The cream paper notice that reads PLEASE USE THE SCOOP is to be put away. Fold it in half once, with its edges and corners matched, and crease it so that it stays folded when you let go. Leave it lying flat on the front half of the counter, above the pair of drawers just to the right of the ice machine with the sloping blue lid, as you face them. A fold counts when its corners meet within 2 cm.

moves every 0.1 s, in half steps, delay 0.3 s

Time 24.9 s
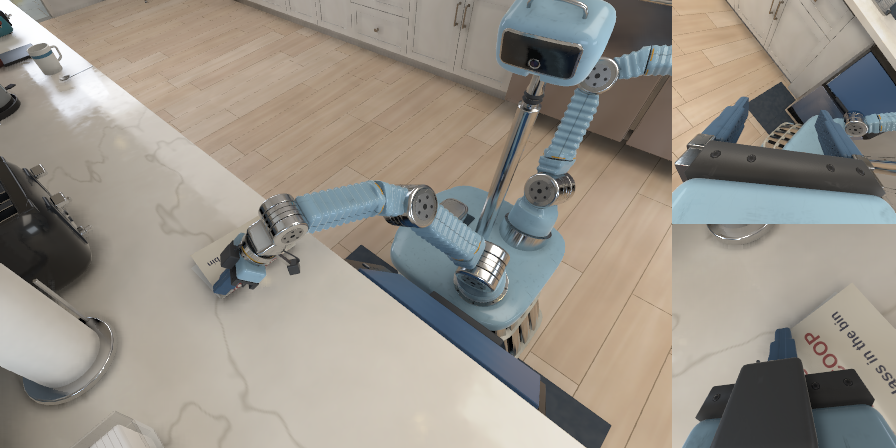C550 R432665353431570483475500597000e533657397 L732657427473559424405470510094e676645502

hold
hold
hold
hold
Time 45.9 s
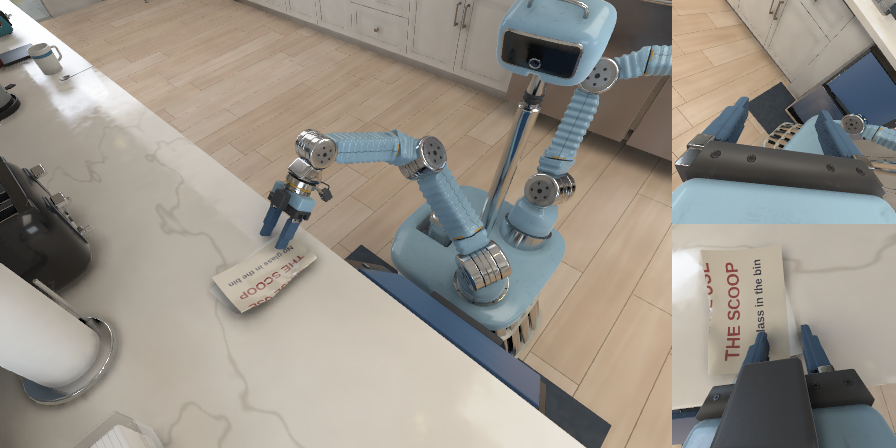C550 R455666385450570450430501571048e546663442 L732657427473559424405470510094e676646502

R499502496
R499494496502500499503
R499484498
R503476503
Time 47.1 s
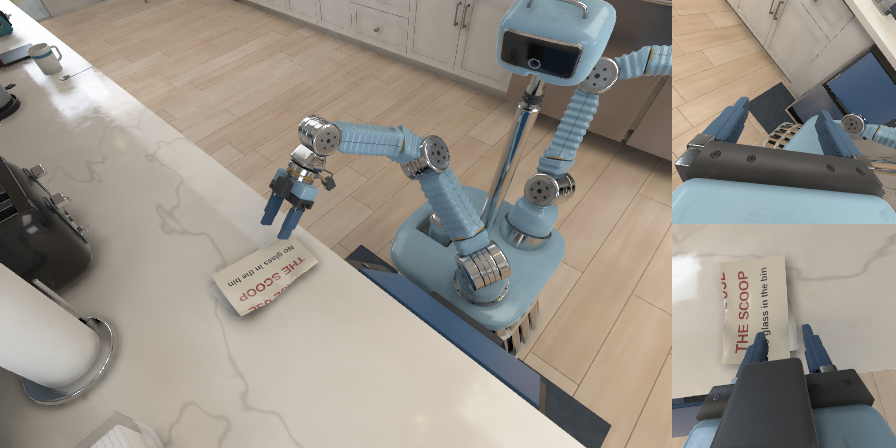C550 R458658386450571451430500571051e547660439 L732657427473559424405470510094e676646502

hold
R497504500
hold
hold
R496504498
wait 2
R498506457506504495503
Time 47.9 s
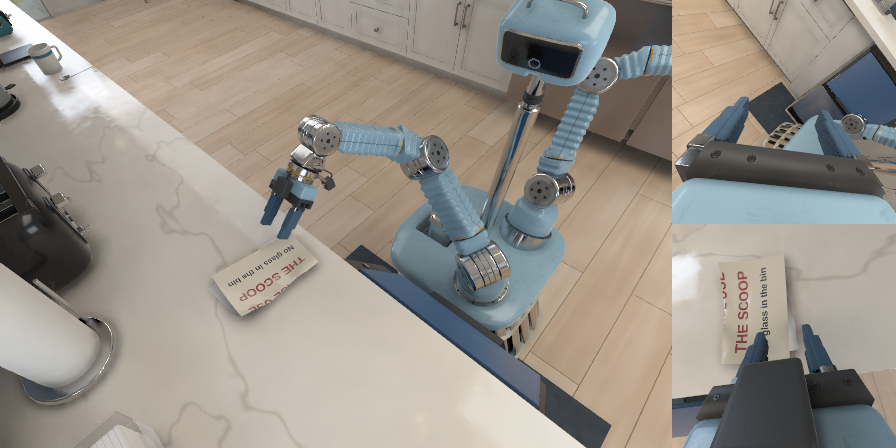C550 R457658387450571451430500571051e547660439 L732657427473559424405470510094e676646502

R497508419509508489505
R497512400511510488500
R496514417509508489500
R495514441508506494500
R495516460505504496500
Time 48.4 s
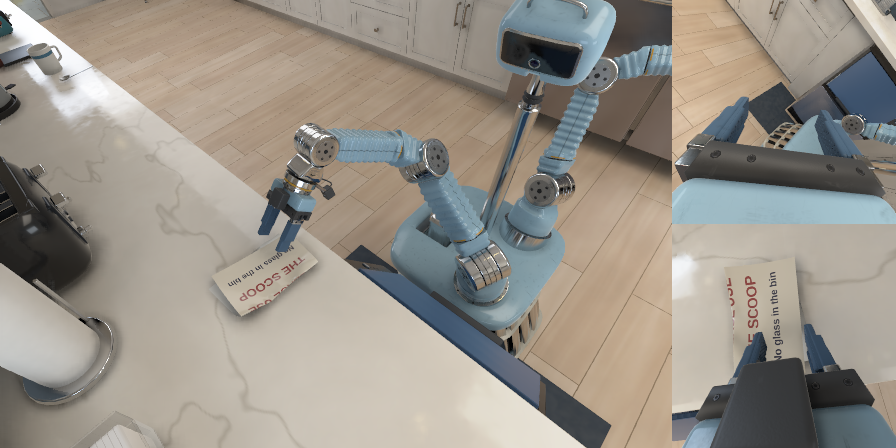C550 R457659374452576456433500574056e544656429 L731657426473559424405470510094e676646502

R496522480
R498528491
R497530500
R497528500
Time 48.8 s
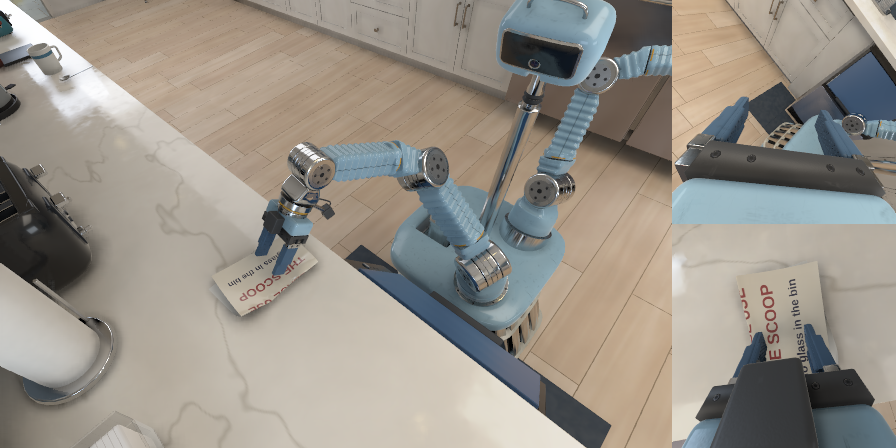C550 R457662366453579460436500576056e543654422 L732657427473559424405470510094e676646502

R497520500
R497512500
R497508505
R500508516
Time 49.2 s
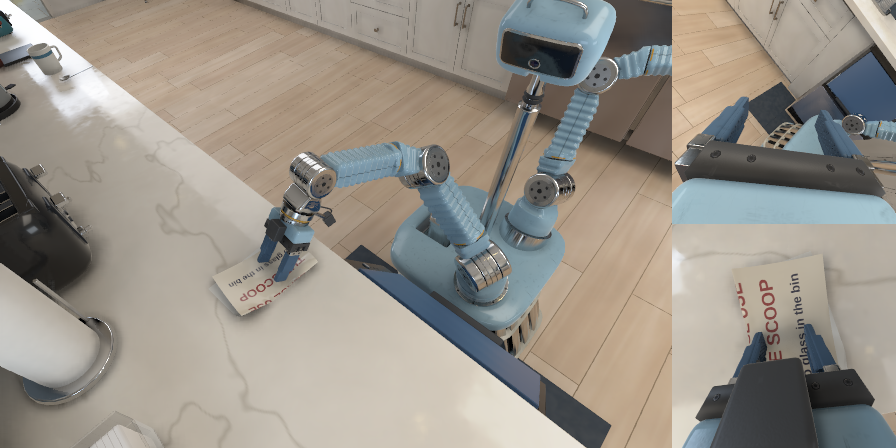C550 R457666366452578460436500576056e544655424 L732657427473559424405470510094e676646502

R504508536
R508508553
R510508568
R511508575
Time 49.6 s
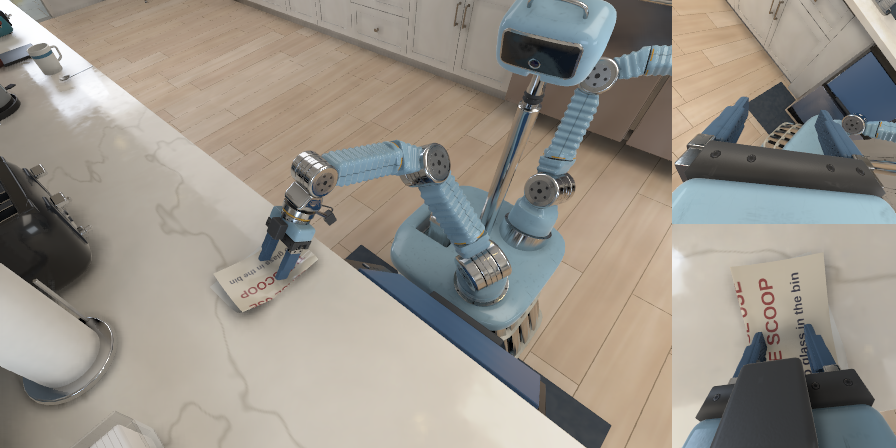C550 R458666369452578460435500576056e545655427 L732657427473559424405470510094e676646502

R511508575e536514564
R509508566
R507508552
R504508536
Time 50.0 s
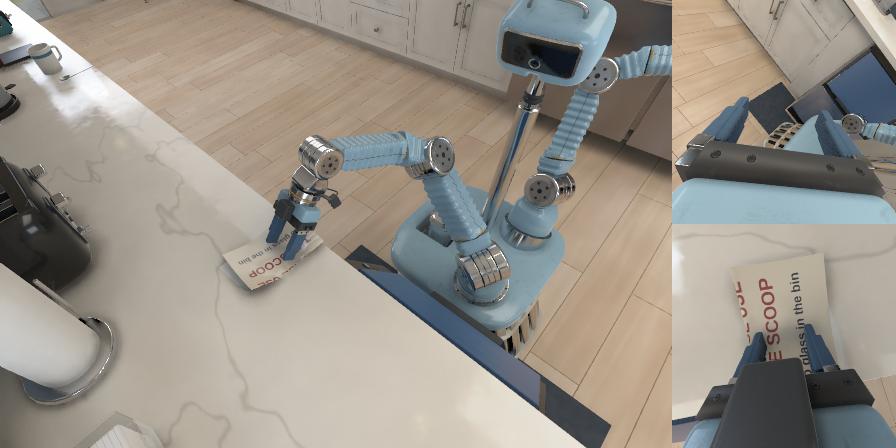C550 R461666383452578460436500576056e549657436 L732657427474559424405470510094e676646502

R501508517
R500506506
R498498501
R497488500
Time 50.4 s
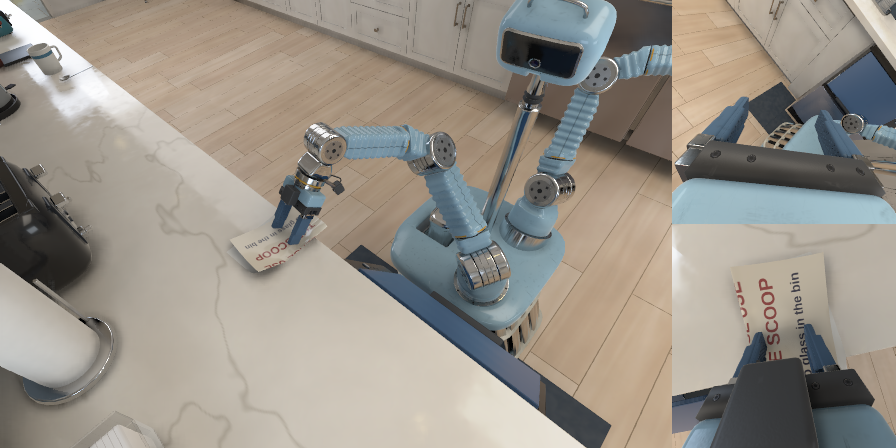C550 R462666391452578460435500576056e551658441 L732657427474559424405470510094e676646502

R497470500
R499458498
R499470498
R497490497
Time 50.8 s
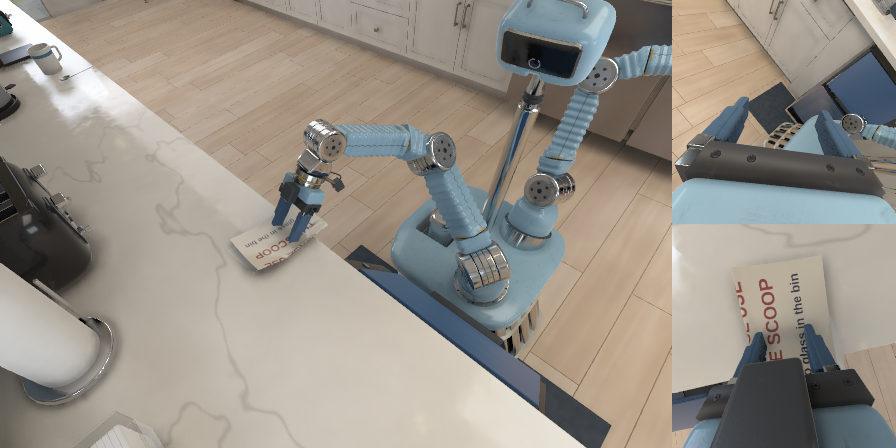C550 R462663391453579460436500576056e551658439 L732657427473559424405470510094e676646502

hold
hold
hold
R509496495501490510500
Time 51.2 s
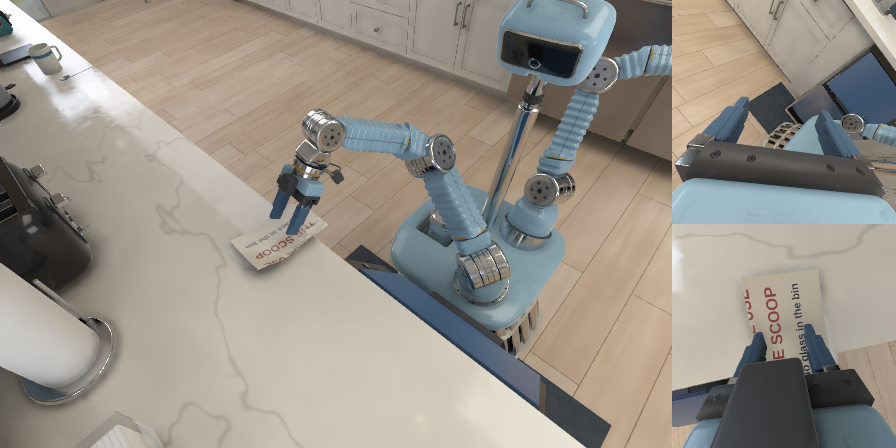C550 R462659391453579460435500576056e550657436 L732657427473559424405470510094e676646502

R519488492502480521496
R528484490504474530500
R527486488504474530500
R527490488504476530500
R528490490506476532497
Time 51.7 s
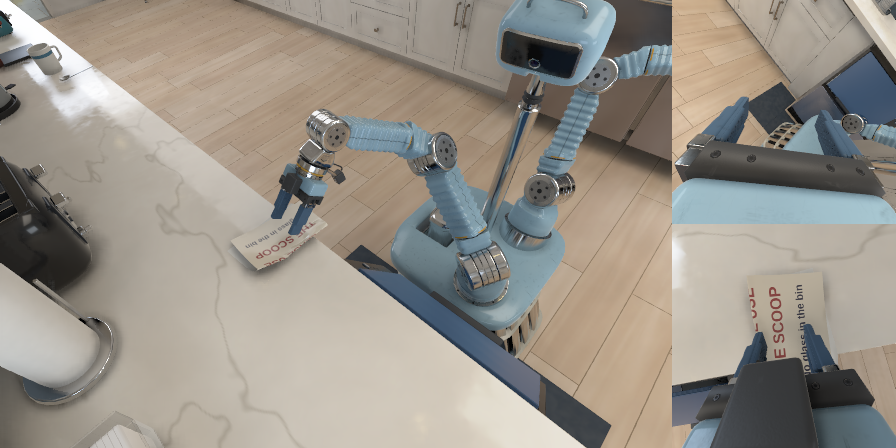C550 R466656390448573456428490569052e554657441 L732657427474559424405470510094e676646502

R528492490507478530500
R526494491507478530500
R525498492507480530500
R526500494510480531500
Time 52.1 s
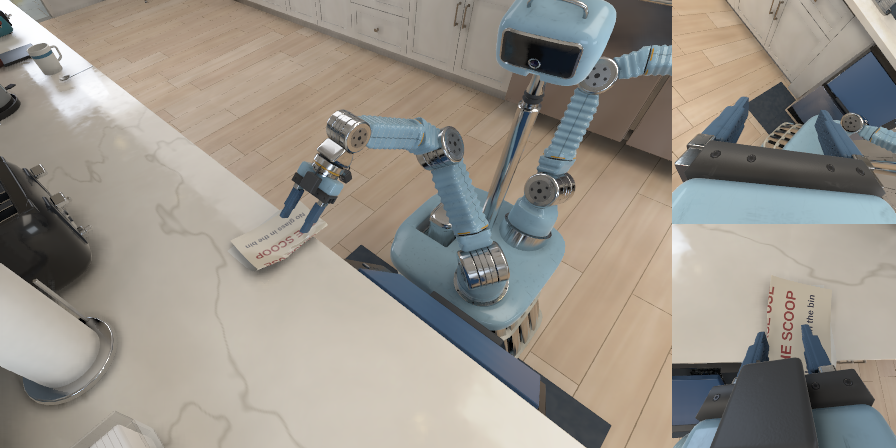C550 R471654388441564451423473557049e560661450 L732657427474559424405470510094e676646502

R525502492510482531500
R525504492511482532496
R525506495511484532500
R525508495513484534500
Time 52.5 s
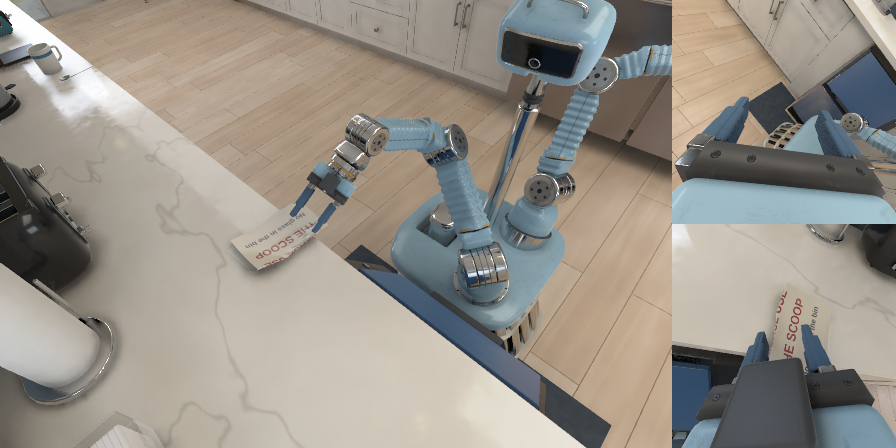C550 R477653387436555446424453544049e565666457 L732657427474559424405470510094e676646502

R525510495513484534500
R523512493513486534500
R519512495513486534500
R518514493516488534500
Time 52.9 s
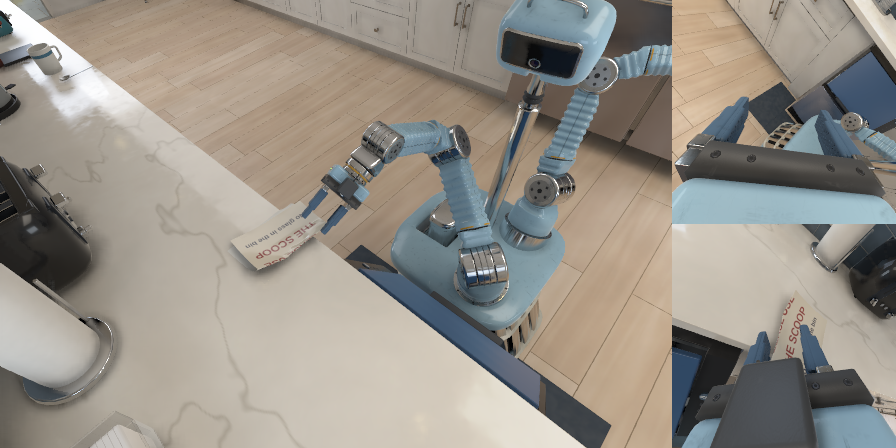C550 R482653386430543443433432530045e570672464 L732657427474559424405470510094e676646502

R513518494516488534500
R513522494517490533500e546532529
R512528495517490533500e557526525
R512530495517490533500e562522521
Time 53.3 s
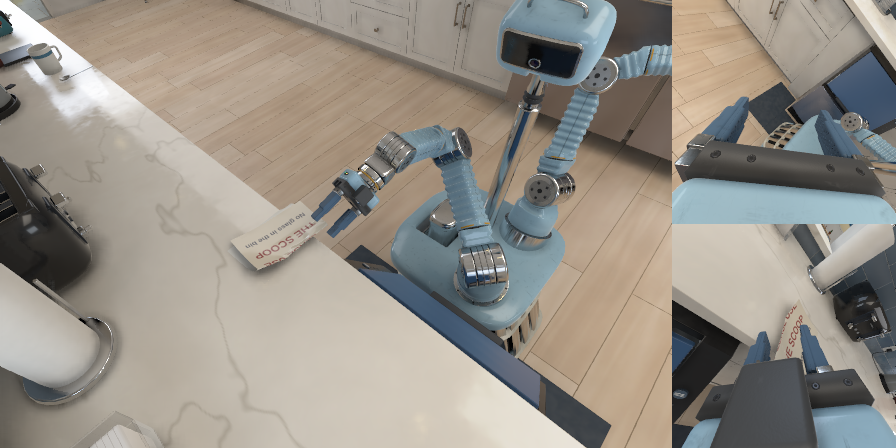C550 R486655385426532441449416517045e573678469 L732657427474559424405470510094e676646502

R509534495517490533500e559526521
R506536495516492531500e557524518
R502538496514494530500e551524517
R497534500512496527500e535534520
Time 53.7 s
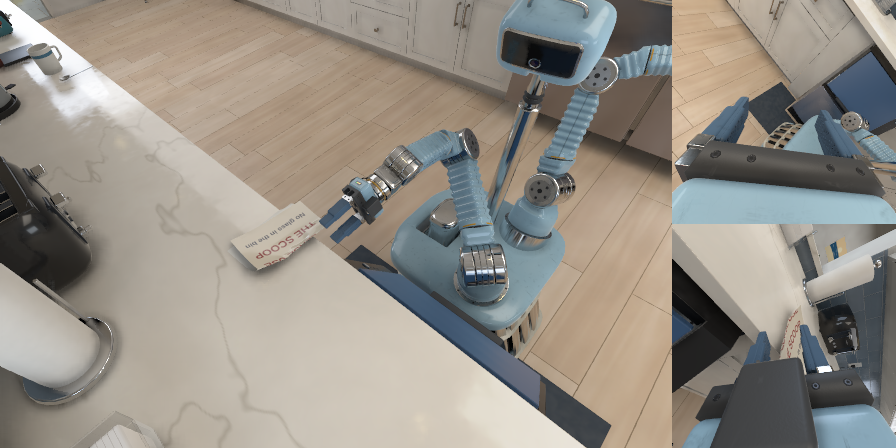C550 R489661385424521438472404501045e582680471 L732657427474559424405470510094e676646502

R496524498509498516500e518538521
Re511534519
hold
hold
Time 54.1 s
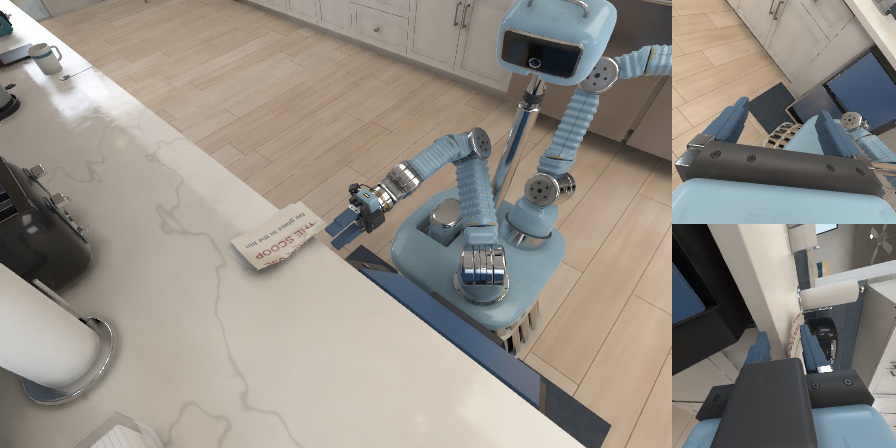C550 R489667385423513437490401492045e587681472 L732657427474559424405470510094e676645502

hold
hold
hold
R498504494
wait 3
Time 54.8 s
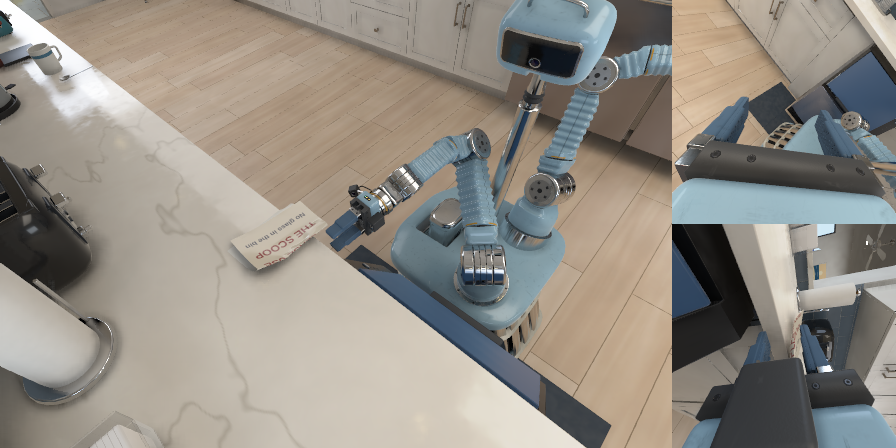C550 R490667385423513437490401492045e587681473 L732657427473559424405470510094e676645502

R481504511498500501497e504534517
R462502527498500501494e495538519
R452502536500500500500e493538519
R453504534e493534516
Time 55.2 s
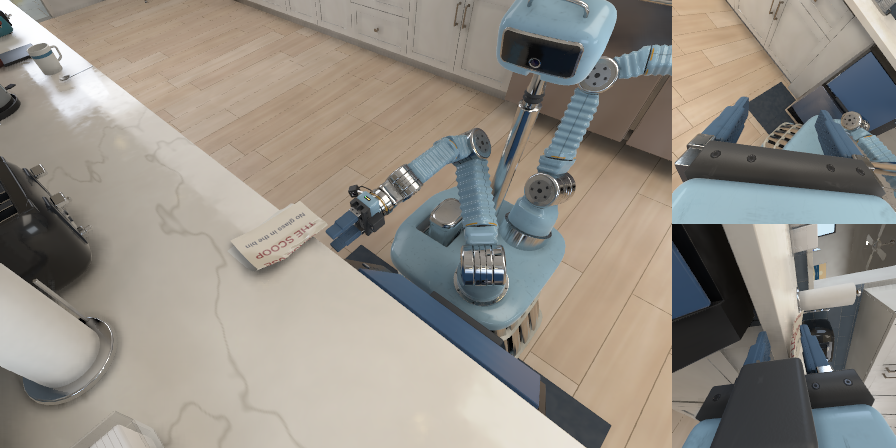C550 R489667385423513437490401492042e586681473 L732657427473559424405470510094e676645502

R453504534e493530514
R455502533e496528514
R468504521e505524512
R488504507500500500497
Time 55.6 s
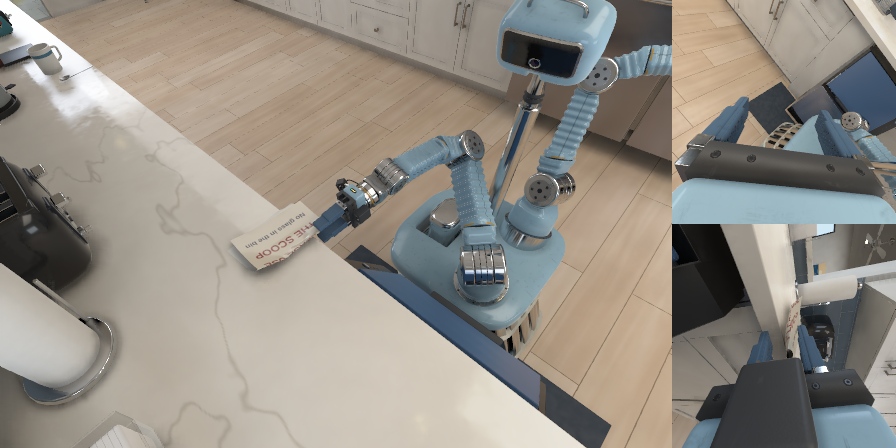C550 R480667393423513437490401492039e582684474 L732657427473559424405470510094e676645502

hold
R497502497500502500464
hold
R499504496500500500500
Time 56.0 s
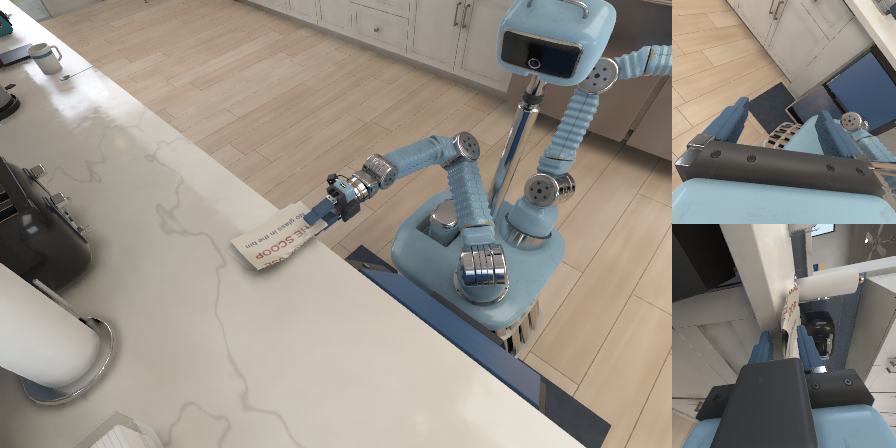C550 R476667396423512437491401492036e580685474 L732657427473559424405470510094e676646502

hold
R499500498
R497490497e518506506
R497478497e521494500
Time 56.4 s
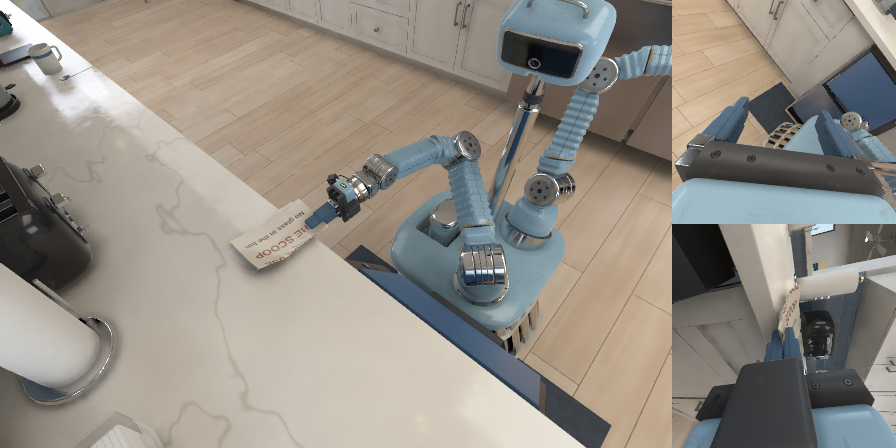C550 R476667396423512437491401492006e580685474 L732657427473559424405470510094e676646502

R499468496e523488496
R497462497e522488495
R497454497498500501500e516494497
R497446497e507498499
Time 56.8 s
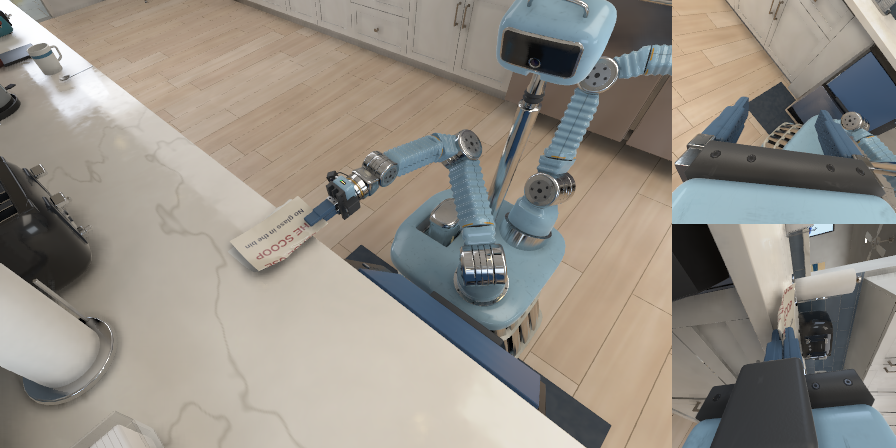C550 R476663396423512437491401492006e581681472 L732657427474559424405470510094e676645502

R496436495497500503500
R496428495497500505500
R496422495494500508500
R496420495494502508500
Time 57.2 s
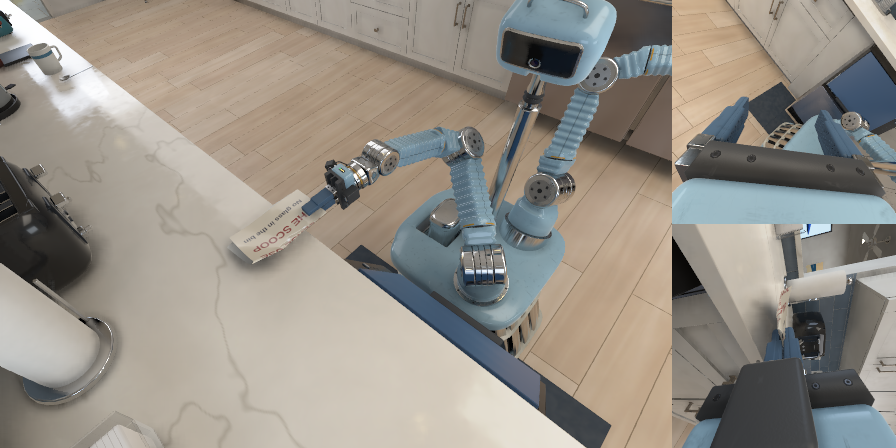C550 R476651396423511437491401493006e580677470 L732657427473559424405470510094e676645502

R498446494
hold
hold
hold
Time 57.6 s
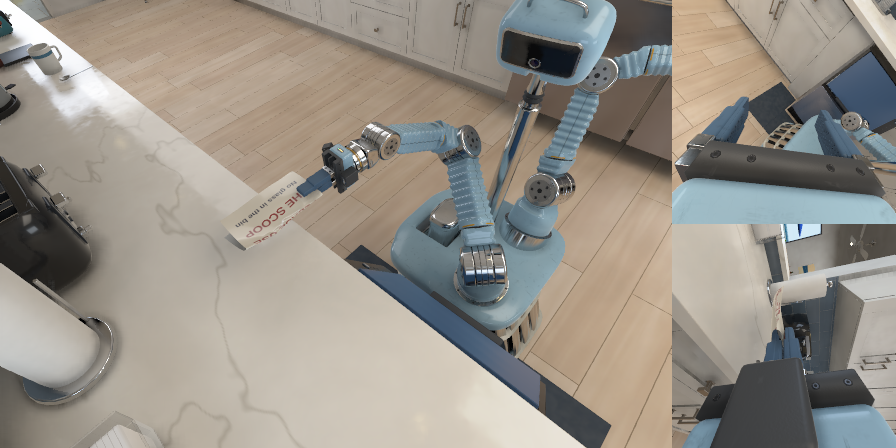C550 R475637395422506437496400496006e577673466 L732657427473559424405470510094e676645502

hold
hold
hold
hold
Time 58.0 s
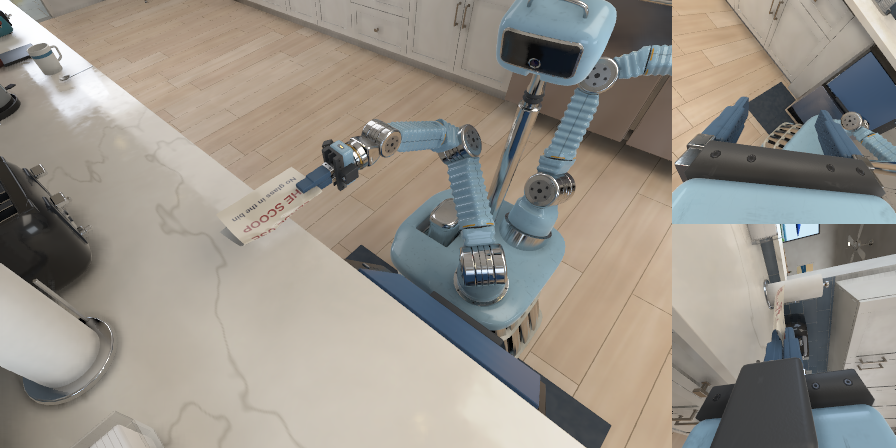C550 R475636395422505437496400496006e577673466 L732657427473559424405470510094e676645502

R496502498477500482500
R496502498455502462500
R497502497434504443500
R500504497423506434500
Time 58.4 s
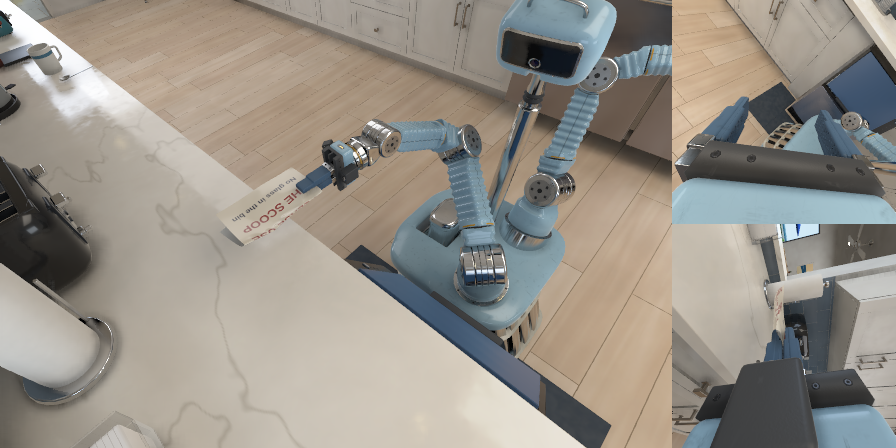C550 R475636395423505437492400501006e577673466 L732657427473559424405470510094e676645502

R499504498417506429500
R499504498413508427500
R497502497410508424500
R497502497410506424500e536490493
